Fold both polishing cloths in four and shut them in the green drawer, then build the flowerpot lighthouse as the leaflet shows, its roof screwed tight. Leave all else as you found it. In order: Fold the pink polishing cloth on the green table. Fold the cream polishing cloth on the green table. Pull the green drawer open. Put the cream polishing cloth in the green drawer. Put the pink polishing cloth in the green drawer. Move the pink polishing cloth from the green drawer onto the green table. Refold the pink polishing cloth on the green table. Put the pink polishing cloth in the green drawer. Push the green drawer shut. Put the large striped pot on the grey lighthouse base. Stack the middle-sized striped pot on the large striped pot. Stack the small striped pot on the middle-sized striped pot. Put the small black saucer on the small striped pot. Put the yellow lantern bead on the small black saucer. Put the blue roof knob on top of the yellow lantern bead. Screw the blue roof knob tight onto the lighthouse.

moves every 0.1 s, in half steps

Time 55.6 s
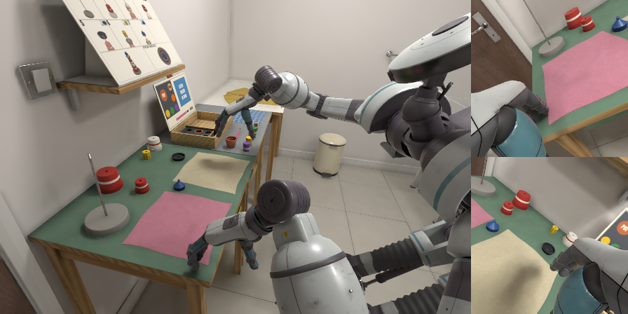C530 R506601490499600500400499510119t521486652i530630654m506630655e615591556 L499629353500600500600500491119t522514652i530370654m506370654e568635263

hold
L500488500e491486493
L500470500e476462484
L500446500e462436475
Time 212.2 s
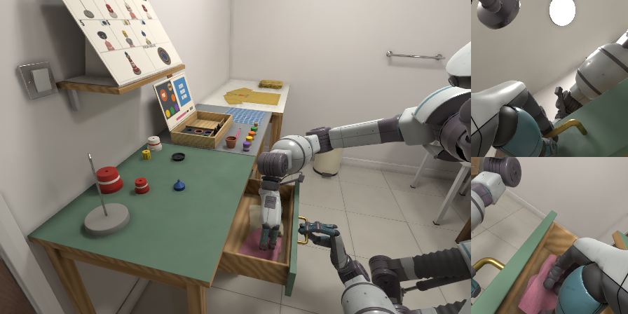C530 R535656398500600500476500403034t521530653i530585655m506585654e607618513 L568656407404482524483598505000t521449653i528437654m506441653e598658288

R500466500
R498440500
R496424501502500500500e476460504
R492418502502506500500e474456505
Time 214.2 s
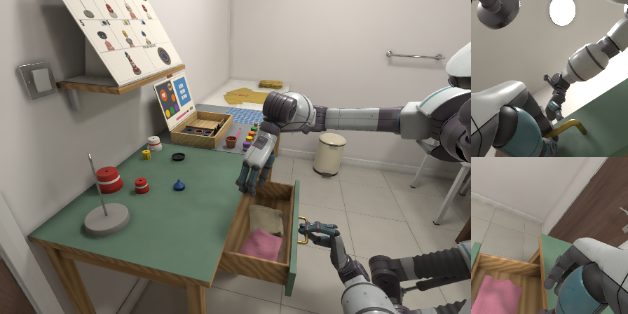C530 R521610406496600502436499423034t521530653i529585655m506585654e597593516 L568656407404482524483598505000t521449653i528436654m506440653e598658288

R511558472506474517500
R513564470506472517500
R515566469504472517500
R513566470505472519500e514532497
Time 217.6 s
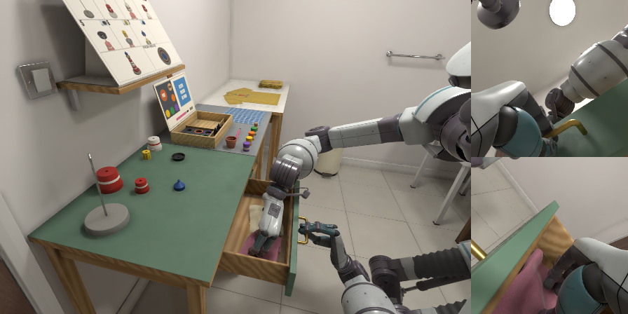C530 R524657393465594504478496403033t521531654i530585654m506585654e606617512 L568656407404482524483598505000t521449653i528436654m506440653e598658288

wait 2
R494502500
R484502502i499501500
R476502504
R472502505
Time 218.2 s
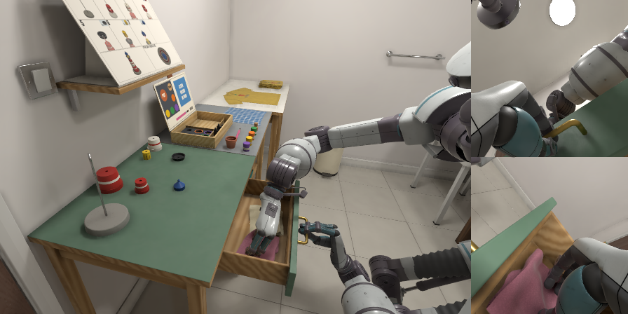C530 R522657393465594504478496403034t522531653i530586654m506585654e604617511 L568656407404482524483598505000t521449653i528436654m506440653e598658288

R472502503
R472502503
R474502505i500499500
R472502505
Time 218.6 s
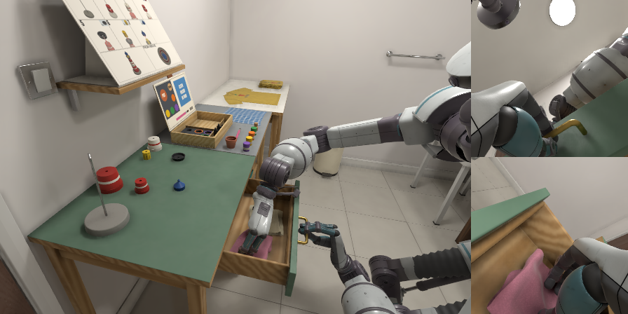C530 R516657394466594504478496403034t522531653i529586654m506585654e602616510 L568656407404482524483598505000t521449653i528436654m506440653e598658288

R472502505t500499499i501499500
R472502505
R480502503
Rt500499500
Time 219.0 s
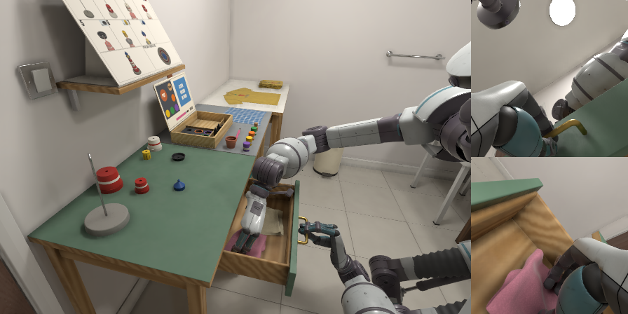C530 R511657395466594504478496403034t522531652i530585654m506585654e601615508 L568656407404482524483598505000t521449653i528436654m506440653e598658288

Rt500501500i500499500
Rt500505500i500497500m500499500
Rt500507499i500496499m500498499
R506490499
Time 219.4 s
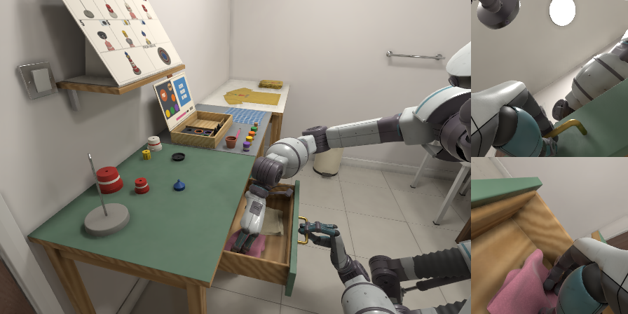C530 R511657395465594504478496403028t521535652i530582654m506584654e601615508 L568656407404482524483598505000t521449653i528436654m506440653e598658288

R516476496t500503500m500498500
R523464494500506498500
R528462495497514495500t500495501i500503501m500501501
R526468495494522491500t500495501
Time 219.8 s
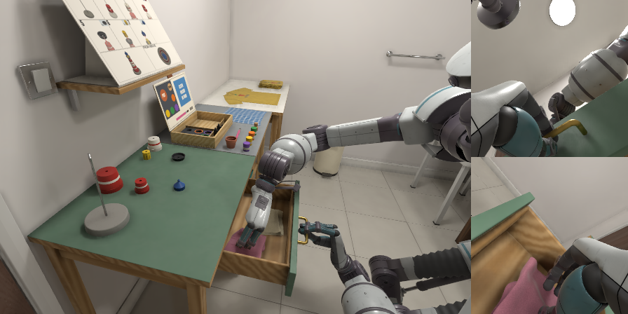C530 R516650394468595505471495404027t521535653i530582654m506583654e601614510 L568656407404482524483598505000t521449653i528436654m506440653e598658288

R518480497496522493500
R508492498499514496500
R502498500500504498500
R500500500
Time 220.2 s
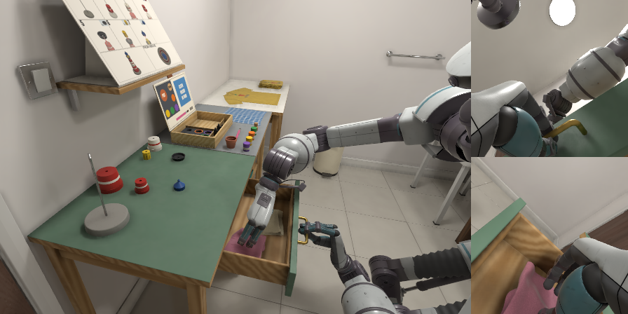C530 R518648394472596506463494407031t521532653i530584654m506584654e601615509 L568656407404482524483598505000t521449653i528436654m506440653e598658288

hold
L500500500
hold
Lt503474489i500517493m500506496
